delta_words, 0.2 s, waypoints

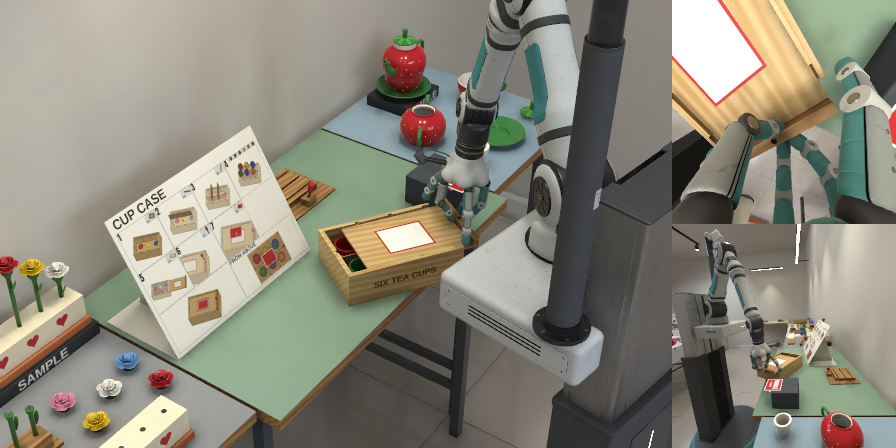R 249 1349 1875, -10 99 -7, 92 12 38, 10, tips 0 -14 145, 90 -29 145, 8 10 145, -8 10 146, -90 -29 145. Base. Camera 1435, 0 59 81, 100 1 0

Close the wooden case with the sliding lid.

R left 24 near 9 tipaway 2 tipleft 1 open 2t498527479i500500500m504482492r500476486l500500500 B500500500
